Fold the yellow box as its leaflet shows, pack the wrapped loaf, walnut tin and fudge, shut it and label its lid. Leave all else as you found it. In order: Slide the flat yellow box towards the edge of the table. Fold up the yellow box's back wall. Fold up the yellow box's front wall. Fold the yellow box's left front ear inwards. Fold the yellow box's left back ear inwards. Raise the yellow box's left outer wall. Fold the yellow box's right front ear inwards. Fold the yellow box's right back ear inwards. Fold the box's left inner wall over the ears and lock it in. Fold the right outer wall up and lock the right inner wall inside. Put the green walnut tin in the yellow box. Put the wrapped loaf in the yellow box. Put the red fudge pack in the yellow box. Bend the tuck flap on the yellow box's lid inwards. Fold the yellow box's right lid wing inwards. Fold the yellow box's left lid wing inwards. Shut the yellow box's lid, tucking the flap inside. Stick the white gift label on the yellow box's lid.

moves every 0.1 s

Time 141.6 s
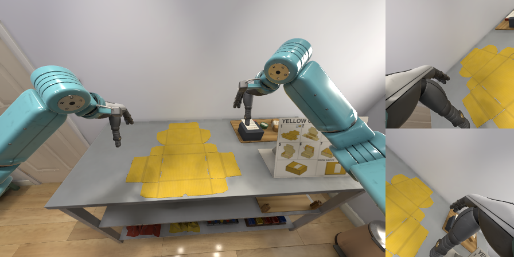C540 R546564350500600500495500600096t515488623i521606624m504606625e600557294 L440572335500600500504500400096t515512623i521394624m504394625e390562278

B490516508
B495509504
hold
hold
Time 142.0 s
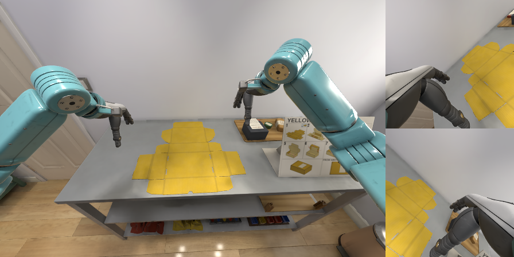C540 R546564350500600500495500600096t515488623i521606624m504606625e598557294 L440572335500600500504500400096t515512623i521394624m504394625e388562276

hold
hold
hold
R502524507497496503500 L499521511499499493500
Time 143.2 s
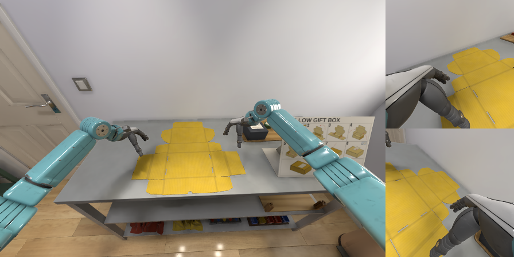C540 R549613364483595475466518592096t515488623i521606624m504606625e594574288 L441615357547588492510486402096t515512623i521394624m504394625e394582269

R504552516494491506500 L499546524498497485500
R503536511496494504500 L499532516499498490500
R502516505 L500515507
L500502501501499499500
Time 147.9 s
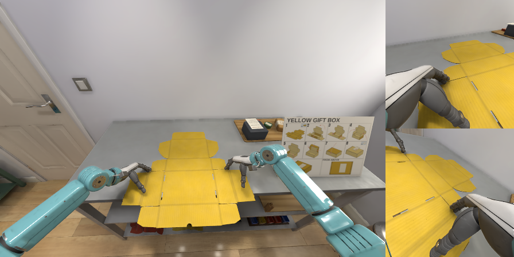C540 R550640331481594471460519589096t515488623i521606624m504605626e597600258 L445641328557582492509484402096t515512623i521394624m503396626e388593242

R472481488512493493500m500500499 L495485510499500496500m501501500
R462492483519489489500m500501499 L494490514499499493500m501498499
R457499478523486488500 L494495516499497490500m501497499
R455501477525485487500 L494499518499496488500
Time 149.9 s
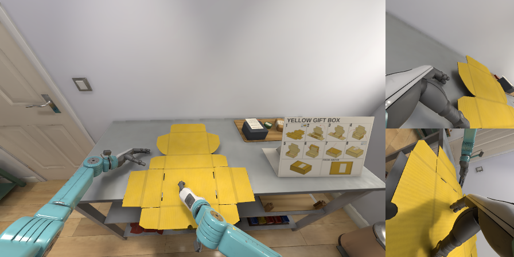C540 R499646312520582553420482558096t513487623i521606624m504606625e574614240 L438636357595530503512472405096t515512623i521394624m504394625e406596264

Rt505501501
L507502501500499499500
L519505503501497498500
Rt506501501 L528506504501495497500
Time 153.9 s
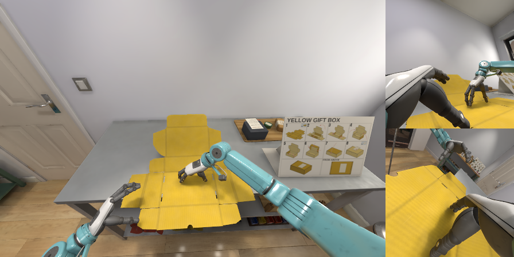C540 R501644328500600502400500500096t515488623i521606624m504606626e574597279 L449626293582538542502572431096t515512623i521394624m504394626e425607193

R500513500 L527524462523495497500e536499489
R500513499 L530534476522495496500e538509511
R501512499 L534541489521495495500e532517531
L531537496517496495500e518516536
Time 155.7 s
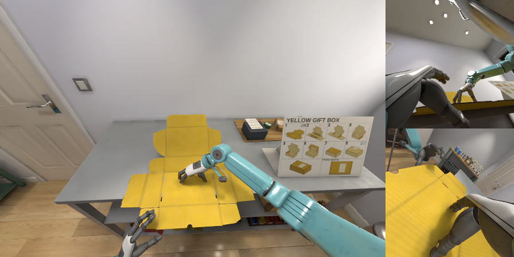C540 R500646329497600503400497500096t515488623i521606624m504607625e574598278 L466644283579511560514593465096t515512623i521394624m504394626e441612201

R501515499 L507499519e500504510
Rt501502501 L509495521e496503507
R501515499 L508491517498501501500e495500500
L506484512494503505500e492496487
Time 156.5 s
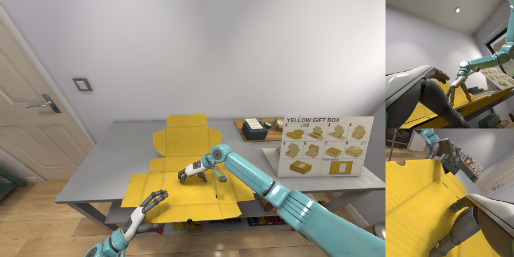C540 R500646329497600503400497500096t515487623i521606624m504606625e574598278 L473632294581543540487579440096t514516621i521394624m504394626e429610197

L510487524472512513500t502495502
R501515499t501504501m498505501 L508491526473510511500t502494502
L506493527474508510500t502493503
L502495530475502507500e460485558
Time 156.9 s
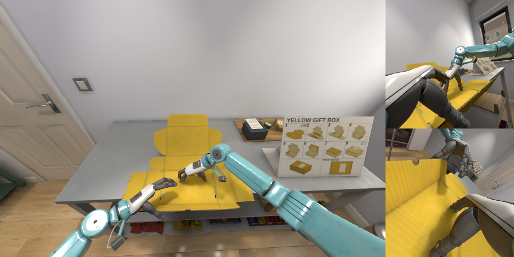C540 R500645329497600504400497500096t515488623i521606624m502607625e573598279 L476630302575566507466548419096t517515622i521394624m504394626e400604215

L497497536477495505500t499493502e485494545
Rm501504500 L494499540483489504500t499493502
L492502542491484504500t498494502
L491508541497483505500
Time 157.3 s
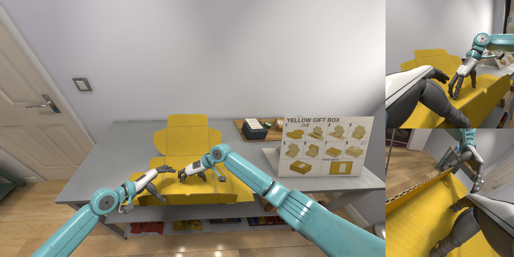C540 R500645329497600504400497501096t515488623i521606624m502607625e573597278 L474630317570571506478529407096t517511623i521394624m504394626e399604229

Rm502503501 L491516538501484505500
L492523532504486504500t497495501
L494529523507489503500
Rm502502501 L496517508502494502500t493492502
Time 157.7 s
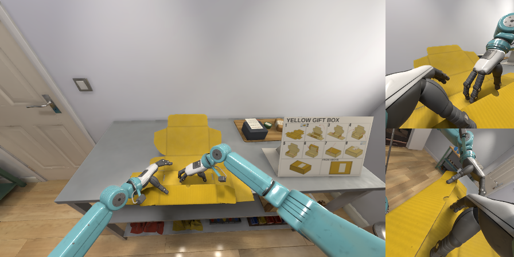C540 R500646330497600504400497501096t515488623i521606624m503607625e573598279 L471636329565573521494533406096t527520620i521394624m504394626e408609231

L500499492494497501500t490486505
Rm503502501 L503487478489499499500t484486504
Rm503502500 L502485468489500498500t486489502
Rt500504501 L497494464490500496500t490492501
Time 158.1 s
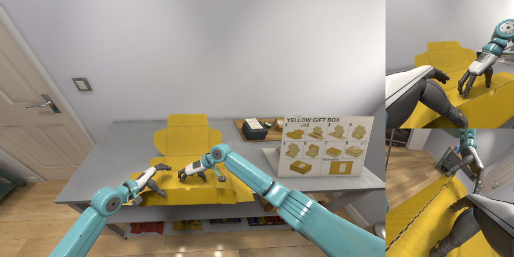C540 R500645329497600504400497501096t516488623i521606624m504607625e573598278 L471631318566574510495518402096t512506625i521394624m504394626e410610225

L491505466491501494500t494496500
Rt500505501 L482513473492501490500t497500500
L472517482493500486500t500503499e471482483
Rt500506501m503501501 L473514492495499488500t503505499
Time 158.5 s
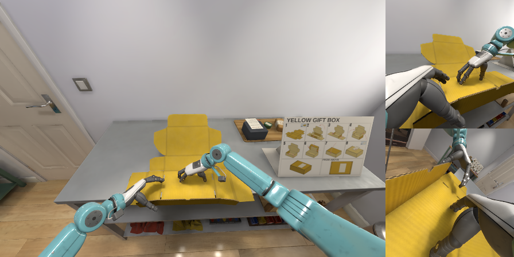C540 R500645329498600504400498501096t516488623i521606624m504608625e573597279 L463636308577564503497508400096t509506624i521394624m504394626e401605215

Rt500505501 L485506498t504505499
Rm503500501 Lt504505499
Rt500504500 L500501501t504504499
hold
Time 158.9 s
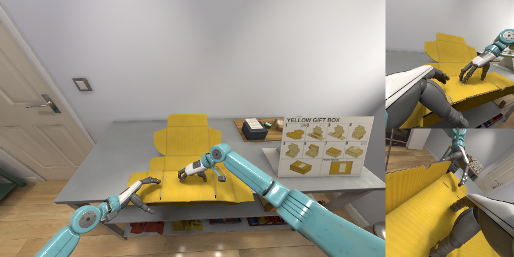C540 R500645329498600504400498501096t516488622i521606624m504608625e573597279 L461636308578562503498507400096t514512623i521394624m504394626e398603215

Rt499504500m502498502
hold
hold
Rm502497502
L498501501500500499500
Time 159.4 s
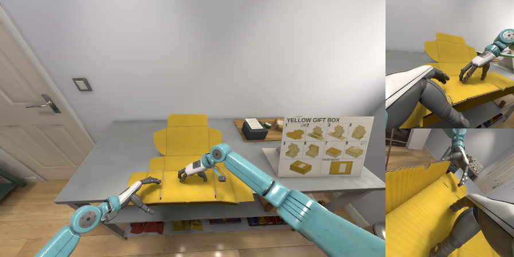C540 R500645329497600504400497501096t516488622i521606624m504608625e573597278 L461636308578562502498507400096t515512623i521394624m504394626e398603215

Rm502497502 L483503504497501495500
Rm502496502 L464506508494501490500
Rt499505501 L465503520495502490500
L481500532497503494500
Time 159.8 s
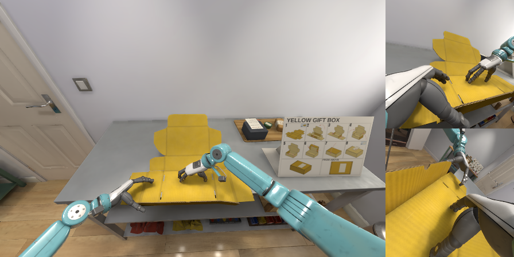C540 R500645329497600504400497501096t516488622i521606624m504608625e574597278 L451637311584554498497502400096t515513623i521394624m504394626e394601219

Rt498505501m502496501 L501498538498505498500
Rm502495501 L514499537499507500500
L526499530500506500500
L534499520502503501500t500498501
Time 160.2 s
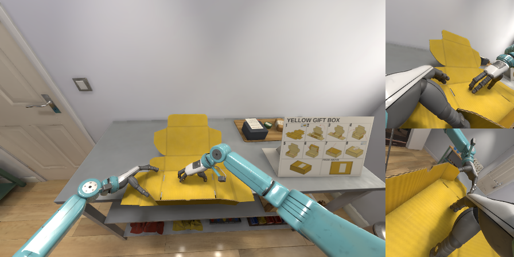C540 R500645329498600503400498501096t516487622i521606624m504607625e573597278 L455636325585552490488500401096t515514622i521394624m504394626e399603236

L539499507506498501500
Rm503495502 L541498496509493500500t501497500
L538500484510491499500
L531502477510491498500
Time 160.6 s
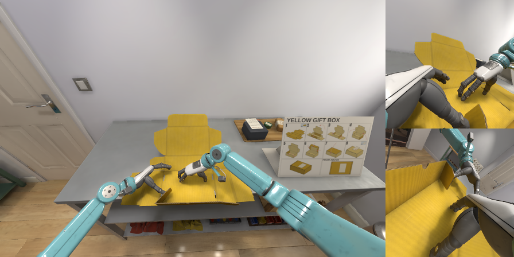C540 R500645329498600503400497501096t516487622i521606624m504607625e573597278 L472636324585552501494511401096t515511623i521394624m504394626e406608232

Rm503494503 L510502491504496499500t501498501
L485499514497502500500t501498501
Rt498505501 L463496522495504501500t501497501
L453496515496502500500t500501500
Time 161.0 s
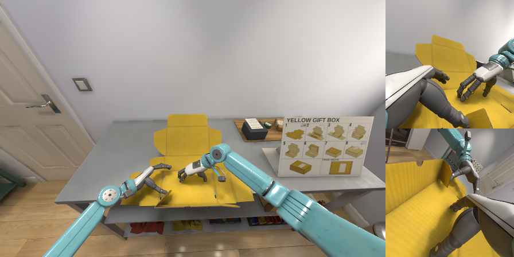C540 R500645329497600503400497501096t516488622i521606624m504607625e573597278 L468635325585552502495512401096t516508624i521394624m504394626e404607232

L450495508493500499500t499504500
Rm502494502 L451493508488499498500
Rm502493502 L454491510480498497500
L457491511474498496500t500501500
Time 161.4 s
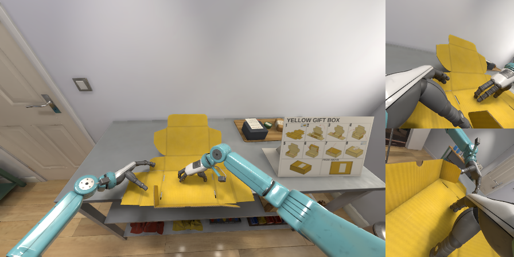C540 R500645329497600504400497502096t516487622i521606624m504607625e573598278 L448632329587549494496494400096t515512623i521394624m504394626e395601237

L466497516475497495500
L477507523481495494500
Rt497506501 L491518529489495493500
L504524531495495494500
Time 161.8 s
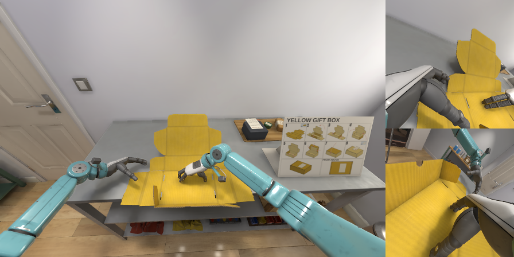C540 R500645329497600504400497501096t515487622i521606624m504607625e573598278 L438633337591538486500467406096t515513623i521394624m504394626e395597249

L518518520
L528506504
L523490488501503504500
Rm503493501 L512479477500506508500
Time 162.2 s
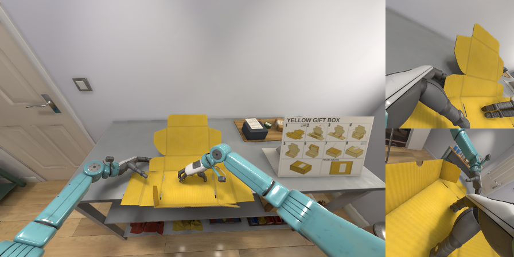C540 R500645329497600504400497501096t515487622i521606624m504607625e573598278 L447636340592537487500466406096t515512623i521394624m504394626e399599252

L514475476497508507500
L524478480494509504500
L533486489496504502500
L539495496499496503500i501502501
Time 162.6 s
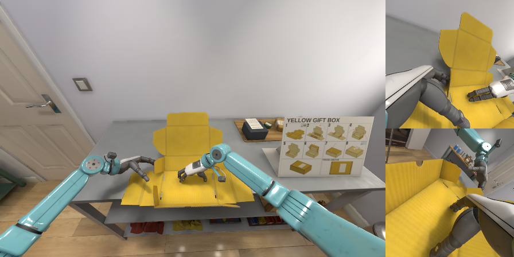C540 R500646329498600503400497502096t515487622i521606624m504607625e573597278 L456627331587544477495461408096t515512623i521394624m504394626e394596249

L542504499503492505500
Rm503492503 L542510501507492507500
L538518505512493507500
L532523508515494507500i501501500
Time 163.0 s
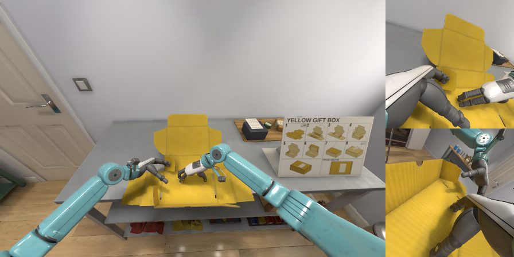C540 R500645329497600504400497502096t515487622i521606624m504607625e573598278 L472631331584553491509471405096t516512623i521395624m504394626e400601247

L511510504506498503500i500499500
L486490497493503497500
L467482494489504495500
Rm503491502 L460485494492503496500
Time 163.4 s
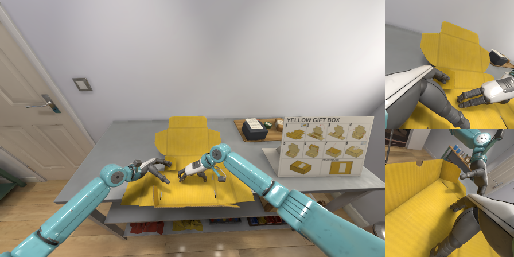C540 R500645329497600503400497502096t515487622i521606624m504607625e573598278 L470630331585552490508469405096t516512623i522394624m504394626e398600247

L456493493498501497500
L454498491503500497500
L454504486510498494500
L455508481517497490500
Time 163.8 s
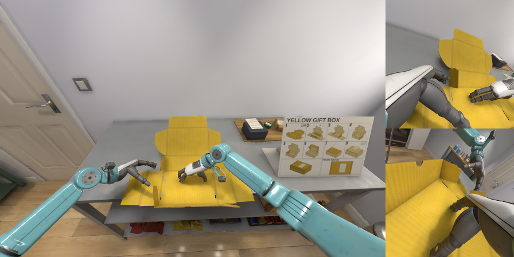C540 R500645329497600503400497502096t515487622i521606624m504607625e573598278 L451628326588548492506473404096t516512623i521394624m504394626e388595238

L455513477522495488500e516520445
L456515475525493487500e539532449
Rt497506501 L469513480518494490500e535524467
L487507491509497495500e517510488
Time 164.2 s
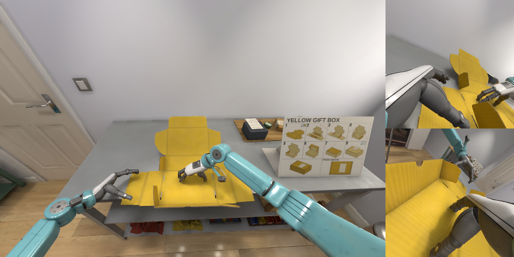C540 R500646329497600504400497502096t515487622i521606624m504607625e573598278 L435632318594532512512502401096t515512623i521394624m504394626e398603219

Le504503499
hold
hold
hold
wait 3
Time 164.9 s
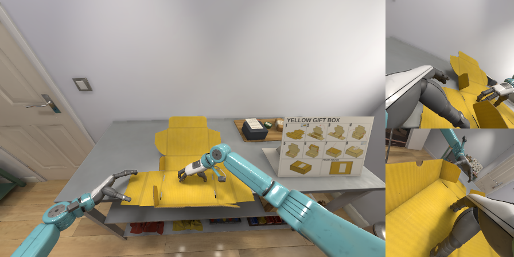C540 R500645329497600504400497502096t515487622i521606624m504607625e573598278 L434632317594531513512504401096t516512623i521394624m504394626e398604218

hold
L485509481505496500500t500493502i500503501m500503500
Rm502491503 L471517461511491499500t500487501i500508501m500508499
L465522451514489499500t500485501i500511501m500511500
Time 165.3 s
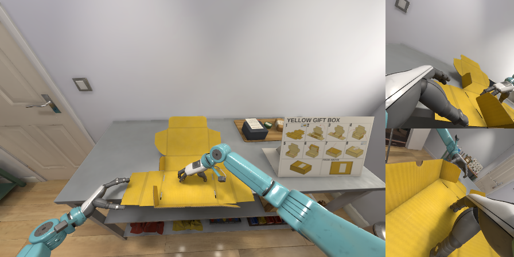C540 R500645329497600504400497502096t515487622i521606624m504607625e573598278 L426637307593528523520513403088t516503625i521400626m504399625e403605210

L467522453514488499500t499489500i500513500m500512500
L475527462508486495500t499490500i500511500m500512500
Rm503491502 L487531474502485491500t500495500i500511500m500512500
L503533489495485487500t500495500i500505500m500505500
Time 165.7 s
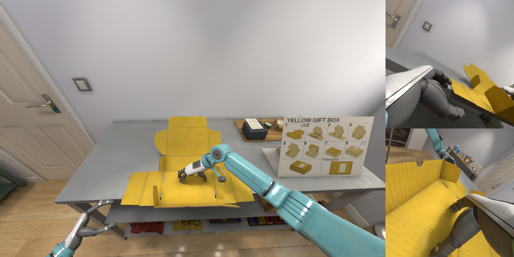C540 R500645329497600504400497502096t515487622i521606624m504606626e573598278 L418647294588518544541519411062t515492625i521415625m504414625e416608201

L518530500491487486500t500501500i499500500m500501500
L531518506493492491500t500494500i500503500m500501500
L539506507t500499500i500502500m500502500
L541498507t500497500i500503500
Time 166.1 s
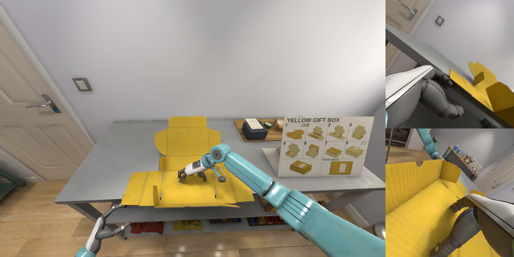C540 R500645329497600504400497502096t515487622i521606624m504606626e573598278 L431653296585512552551507414057t515489625i521417625m504416625e428611200

Rm503492501 L540494507501502502500t501489499i500508499m500505499e518499492
L535487508503504504500t500501500i500499500m500501500e507498492
Rt498506501 L529480509505507507500t500503500i500497500e494497493
L519479509509511513500e481497500
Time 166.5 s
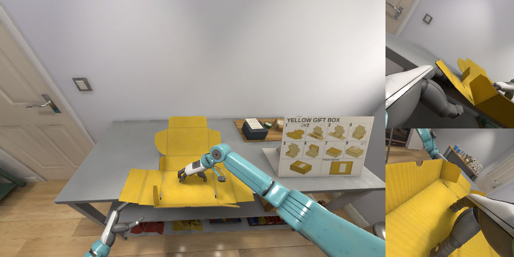C540 R500645329497600504400497502096t515487622i521606624m504606625e573598278 L445647298587516546544516412055t515488625i521417625m504419625e432610197

L511481508513515518500i500498500e472498508
L505482509516519521500
L503484509516520522500i501499500
Rm503491503 L502484510516520522500
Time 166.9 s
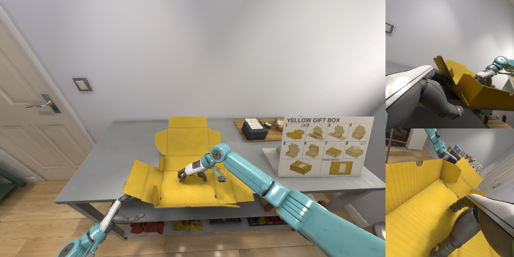C540 R500646329497600504400497502096t515487622i521606624m504606625e573598278 L447641301589535529511545411056t515489625i520418625m504417625e420610202

L501484511517520522500
Rt498505501 L501484513517520523500
L502485514516520523500i502497500
L504485516516520522500
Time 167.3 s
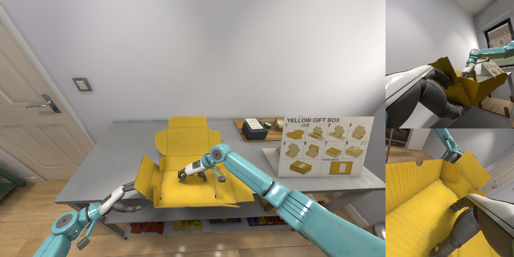C540 R500645329497600504400497502096t515487622i521606624m504606625e573598278 L448635305580558515469561427056t515489625i521418625m504417625e408608213

L505485517516520522500
Rm503492502 L507484518517520522500
Rt499506501 L508485519517520523500
L509485520516520523500i500497501
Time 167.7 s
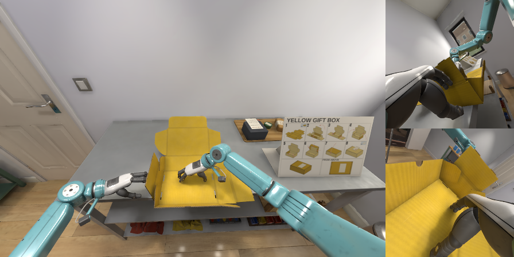C540 R500645329497600504400497502096t515487622i521606624m504606625e573598278 L450629313560579511431559458057t515489625i522417625m504417625e400605228

L506484520515519521500i499497501
L488480517513516512500
L468476514509513502500i499498500
L460471510505511498500i499500499
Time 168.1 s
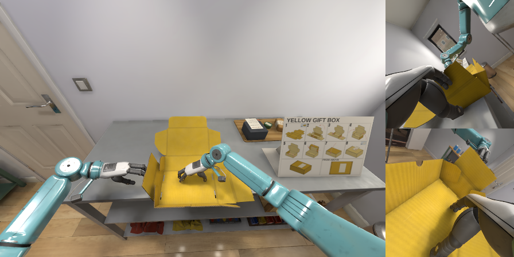C540 R500645329497600504400497501096t515488622i521606624m504607625e573598278 L442620319552584513417553485058t515489625i521415626m504417625e394599242

L462467508503508498500i500502499
L471465505502504499500
R503512496 L485465502
R504492496 L513472502499500502500
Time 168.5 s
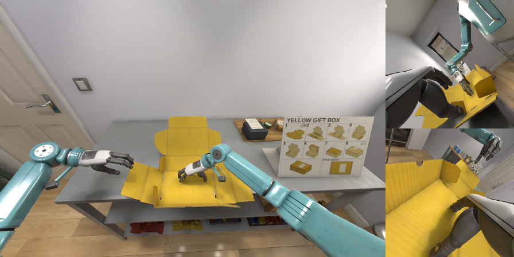C540 R500645329498600503400498501096t515490622i521606624m505606626e573597278 L433605320553584513417554491057t515489625i521417625m504417625e389592247

R504469496 L540481503498500506500e501497511
R504448499t500499501m500498500 L556493504497501513500
R506445499498502499500t501496501m498505499 L560502504496501520500
R514457497495507502500t501496500m497507498 L561508505495500523500
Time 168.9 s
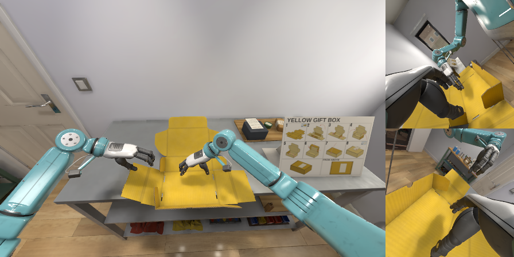C540 R503625328499600501400499503096t514489623i521606624m506602626e577593282 L455604321533594507406534490057t515489625i521417625m504417625e391591255

R524471495491513504500 L562510506495500524500
R535484493487519506500 L563510506495501524500
R541492491484523508500 L560512505495501523500
R544497490483526509500 L542522503497500514500
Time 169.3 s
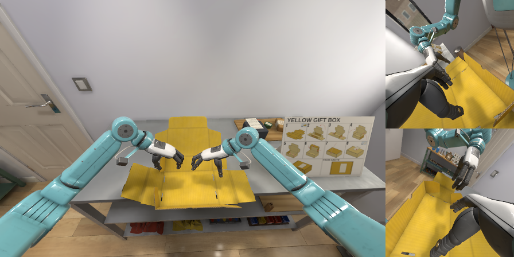C540 R517619323487598484406493532096t515488623i521606624m504606625e589593275 L479609323501600500401501490057t515489625i521417625m504417625e407587274

R545498490483526509500 L523533501500500505500
R544498489483526508500 L512539499
R544499489483526508500 L511540500
R542502489484526510500 L512540500
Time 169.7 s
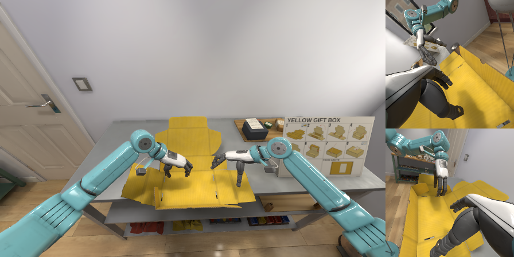C540 R535618318465589470426494567096t515488623i521606624m504606625e604594260 L485625323499600500401499490057t515489625i521417625m504417625e413592274

R539507488486525511500e522501454 L512540500
R530515486488525514500 L511539500
R522523485490525516500 L509536500
R518529485491525517500 L506527500
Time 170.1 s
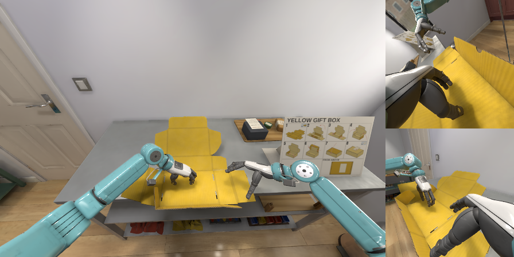C540 R546624313437573474457494590096t515488623i521606624m504606625e610596239 L489641323499600500401499490057t515489625i521417625m504417625e418597271

R517531484491525518500 L502517500
R516532483492525518500 L500512500
R515530484493524516500 L500511500
R509519489495515510500 L500511500
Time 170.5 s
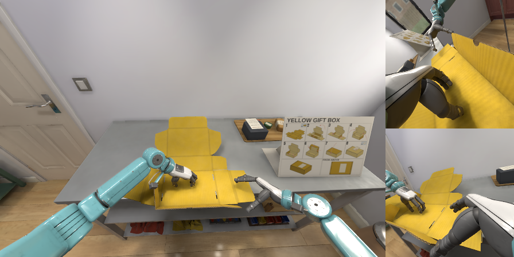C540 R552636307415553494492499600096t515488623i521606624m504606625e604601218 L490645324500600501401500490056t515490625i521418625m505418625e420598270

R503508496 L499513500
L499514500
Lm499498501
R500500501500500500500 L497514499t499497500m499497501
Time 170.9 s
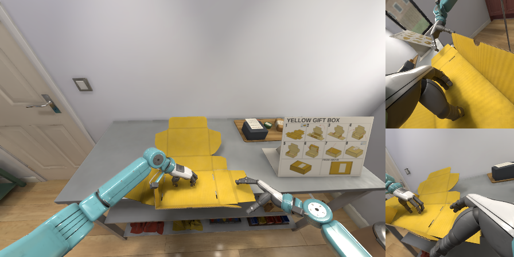C540 R552636307414551495493499600096t515488623i521606624m504606625e602601215 L490645324500600501401500490057t516491624i522419625m504419625e420598271

Li499497501
Lm499496501
Lt499496500i499496501
R500501502 Lm499496501
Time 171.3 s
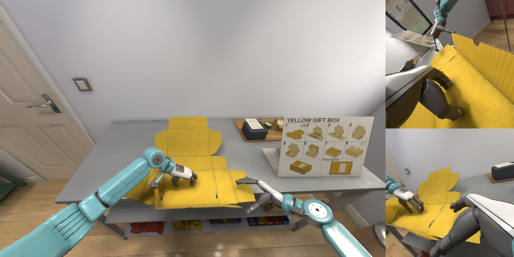C540 R552636307414551495494499600096t515488623i521606624m504606625e602601215 L490645324501600501401501490057t515491624i521419625m504418625e420598270

R500501503 Lt499496500m500496501
Lt499496500i499495501m500496501
Lt499495500
R500501502 Lm500496501
